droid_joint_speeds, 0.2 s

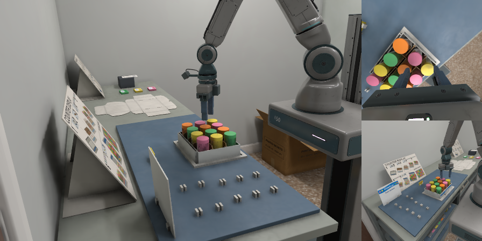R joints 39 25 9 129 -9 26 20, 386 -197 125, 0 0 -100, -68 -73 0, 62. Torso joints 616. Camera 827 777 467, -30 -90 -32, -94 34 -5

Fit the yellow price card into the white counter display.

[-0.29, 0.28, 0.17, -0.57, -0.16, 0.30, -0.23, 0.44, 0.000]
